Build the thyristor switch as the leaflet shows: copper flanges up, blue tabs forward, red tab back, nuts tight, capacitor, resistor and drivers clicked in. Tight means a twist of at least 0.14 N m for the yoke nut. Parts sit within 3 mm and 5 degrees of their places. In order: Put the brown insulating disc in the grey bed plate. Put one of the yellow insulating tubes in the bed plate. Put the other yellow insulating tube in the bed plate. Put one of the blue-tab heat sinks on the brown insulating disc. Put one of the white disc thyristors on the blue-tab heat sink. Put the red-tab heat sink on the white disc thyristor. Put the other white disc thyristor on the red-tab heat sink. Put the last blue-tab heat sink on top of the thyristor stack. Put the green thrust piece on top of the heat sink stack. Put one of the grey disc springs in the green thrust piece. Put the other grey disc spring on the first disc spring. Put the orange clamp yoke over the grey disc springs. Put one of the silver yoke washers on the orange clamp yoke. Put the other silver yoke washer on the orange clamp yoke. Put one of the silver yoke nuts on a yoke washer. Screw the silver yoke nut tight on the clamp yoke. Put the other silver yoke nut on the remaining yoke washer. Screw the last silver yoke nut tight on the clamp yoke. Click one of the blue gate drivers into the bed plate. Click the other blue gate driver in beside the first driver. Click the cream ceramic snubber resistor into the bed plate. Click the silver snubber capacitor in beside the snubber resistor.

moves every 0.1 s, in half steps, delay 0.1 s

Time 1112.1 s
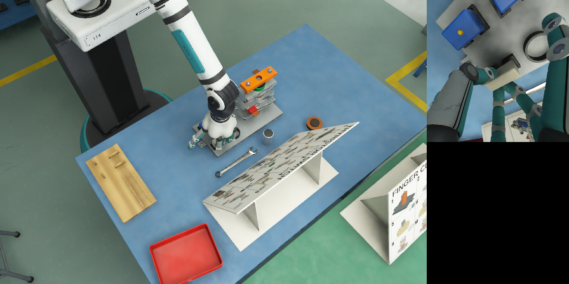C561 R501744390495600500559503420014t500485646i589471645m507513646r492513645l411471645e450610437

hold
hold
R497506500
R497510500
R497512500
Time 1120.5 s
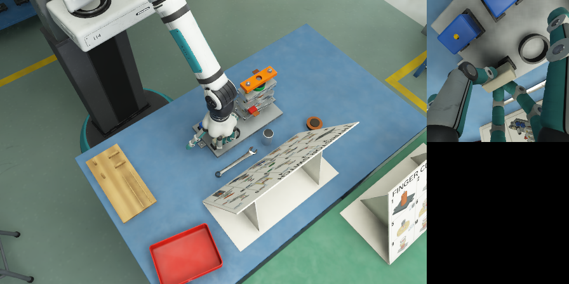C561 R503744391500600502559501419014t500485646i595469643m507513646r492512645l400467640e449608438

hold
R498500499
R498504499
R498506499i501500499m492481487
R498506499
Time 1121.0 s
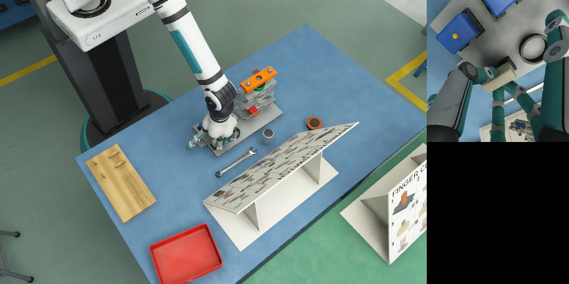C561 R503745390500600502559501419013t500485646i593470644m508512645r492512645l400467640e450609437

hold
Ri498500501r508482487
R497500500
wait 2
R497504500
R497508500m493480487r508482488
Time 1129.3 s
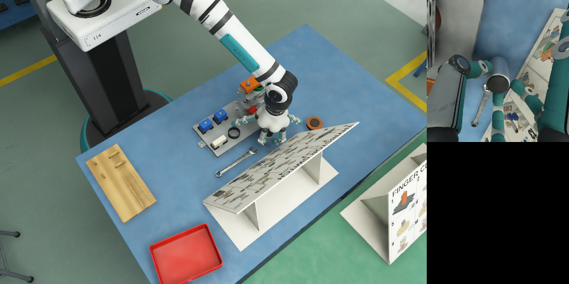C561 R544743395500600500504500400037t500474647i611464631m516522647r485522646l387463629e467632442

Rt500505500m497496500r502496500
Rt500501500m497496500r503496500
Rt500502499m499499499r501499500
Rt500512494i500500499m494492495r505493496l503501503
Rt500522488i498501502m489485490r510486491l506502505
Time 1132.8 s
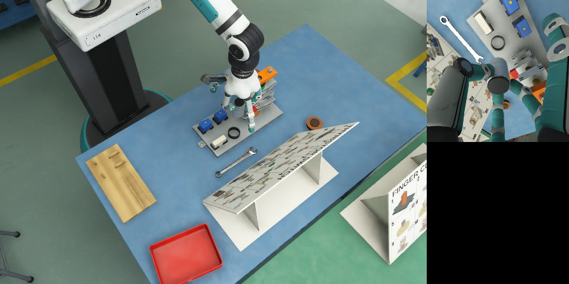C561 R517710400501600501576499565029t500479646i589471645m514519646r487518646l410471645e444594451

R490596503500486500500
R493578502500494500500
R494556501
R497538500
R497518500498500499500
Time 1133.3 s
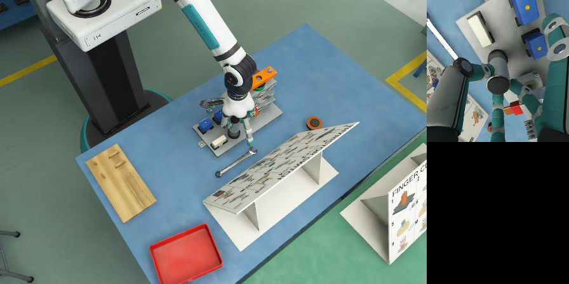C561 R516733400501600501569499572029t500479646i589471645m514519646r487518646l410471645e452604445

R497504500
hold
hold
R497506500
R497514500502498501500
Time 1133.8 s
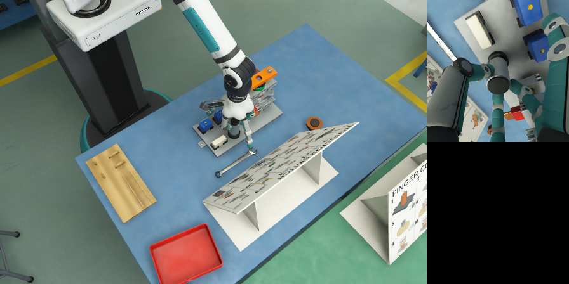C561 R516734400501600500569499572029t500479646i589471645m514519646r487518646l410471645e452605445

R498516499
R498514499
R497508500
Rt500524485m486480486r513480486
hold
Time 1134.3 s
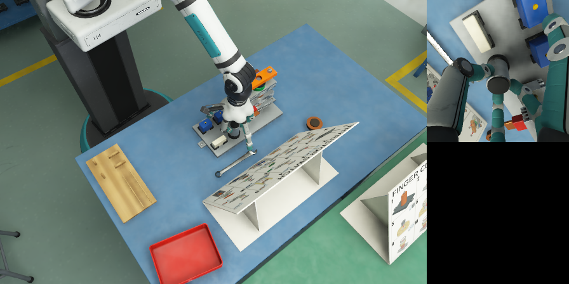C561 R516738400500600501568499573029t500479646i589471645m514519646r487518646l410471645e454607444

hold
R497502500
R497504500
R497506500
R497506500
R497508500
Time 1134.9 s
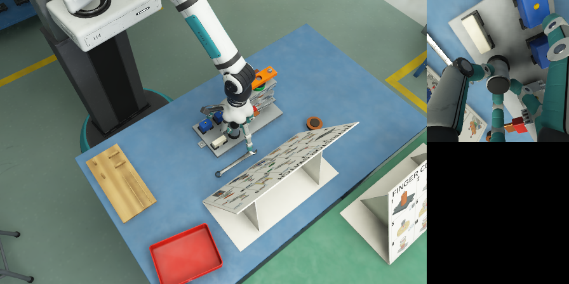C561 R516739400500600501568499573028t500478646i589471645m514518646r487518646l410471645e454608444

R497512500
R497514500
R497516500
R496516502
Rt500525485m486481488r513482488
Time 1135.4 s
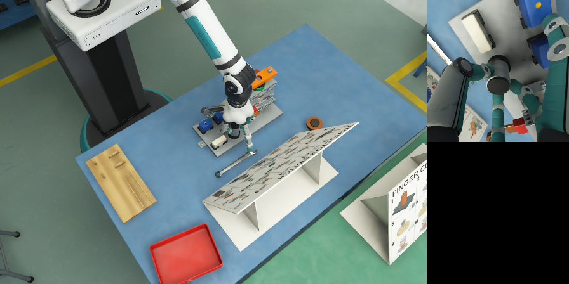C561 R516740400501600501568499573028t500478646i589471645m514518646r488518645l410471645e454609444

R494510501
R496506502
R496502502
R497498500
R497498500
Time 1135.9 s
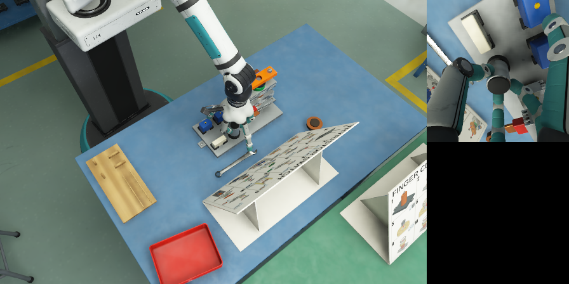C561 R516739400500600501568499573028t500479646i589471645m514519646r488518646l410471645e454608444

hold
hold
R497500500
R497502500
R497504500
R497506500
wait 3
R497498500
hold
hold
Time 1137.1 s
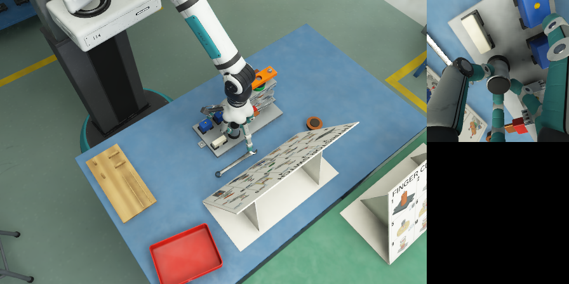C561 R516739400500600501568499573029t500479646i589471645m514519646r487519646l410471645e454608444

hold
R497498500
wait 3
Rt500518490m489486491r509486492
Rt500505498m497496498r503496498
Rt500499500m501500500r500501500
hold
Rm500501500r500501500
Rt500500499m500501500
Rt500497500i503499499m502503500r498502500l497499499
Rt500494500i510497495m503504500r496504500l490497494
Rt500493501i516495491r496505500l487496492
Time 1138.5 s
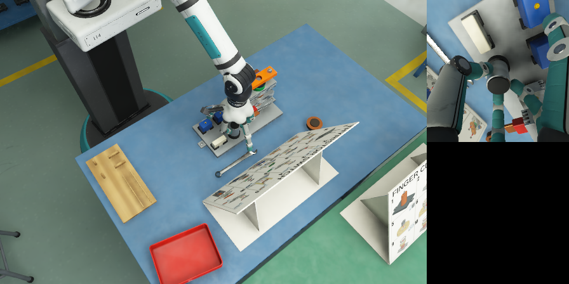C561 R516739400500600501568499573037t500474646i592470644m516522647r485522646l407470644e454608444

Rt500496500i515495490r497503500l484495489
Ri514495490r499501500l488496491
Ri509497493l490497492
Ri506498495l494498495
hold
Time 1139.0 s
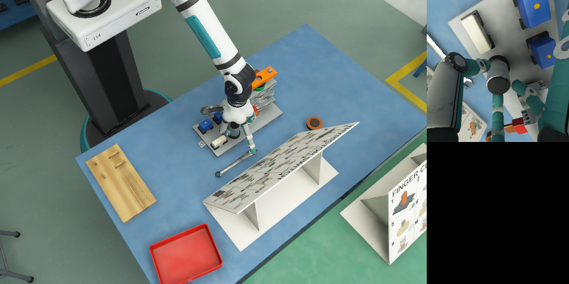C561 R516739400500600501568499573044t500470646i612464630m518524647r482525646l389464631e454608444

Ri501500499l498499498
R497494500i502499498
R497482500i503499497
R497466500
R497442500
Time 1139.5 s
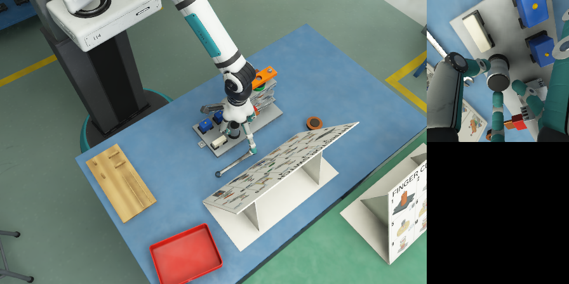C561 R516736400500600501568499573044t500470646i612464630m518524647r482525646l388463629e453606445

R497422500
R497410500
R497406500
R497406500
R497408500
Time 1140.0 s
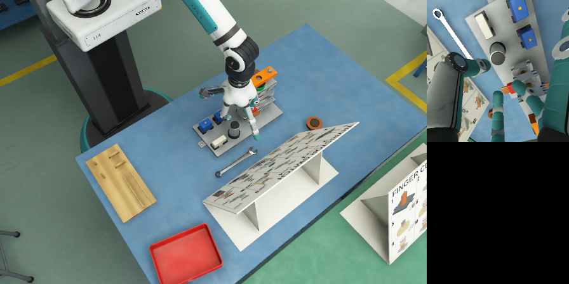C561 R516715400501600501568499573044t500470646i612464630m518524647r482525646l387463629e447597449

R497416500
R497428500
R497442500
R497458500
R497478500
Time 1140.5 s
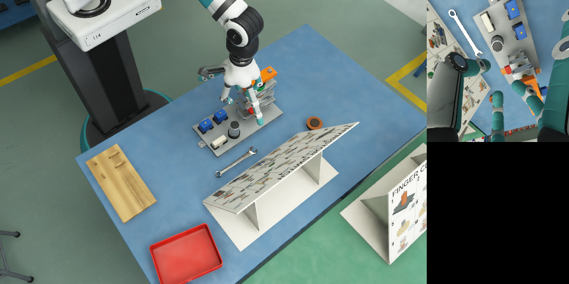C561 R516695401501600501568499573044t500470646i612464630m518524647r482525646l387463629e440590454

hold
hold
hold
hold
hold
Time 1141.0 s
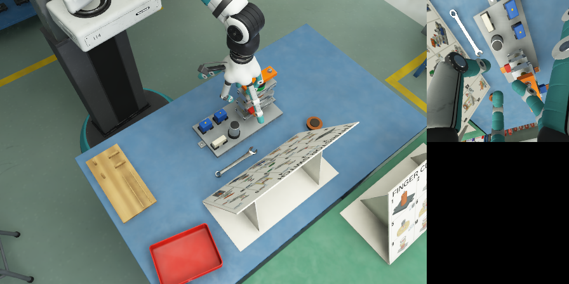C561 R516694401500600501568499573044t500470646i612464630m518524647r482525646l387463629e440589454

hold
hold
hold
hold
hold
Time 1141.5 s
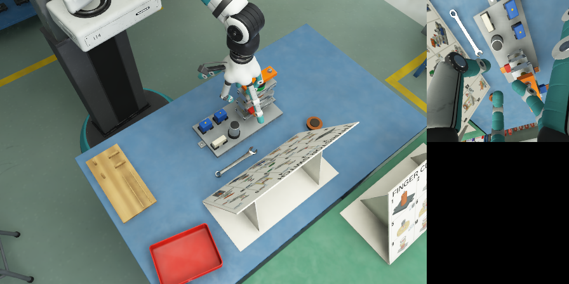C561 R516694401500600501568499573044t500470646i612464630m518524647r482525646l387463629e440589454

done
